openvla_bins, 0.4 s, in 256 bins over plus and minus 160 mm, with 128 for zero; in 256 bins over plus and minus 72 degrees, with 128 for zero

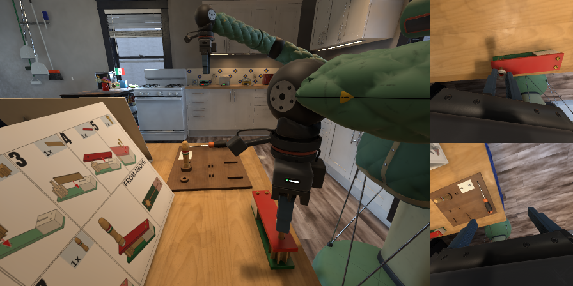R -37 -321 863, 1 94 34, 6 -34 94, 110. L 117 130 331, 1 94 34, 32 -33 89, 20. Camera 327, -1 -94 -34

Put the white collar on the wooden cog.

128 128 128 128 128 128 255 128 134 130 128 128 128 0
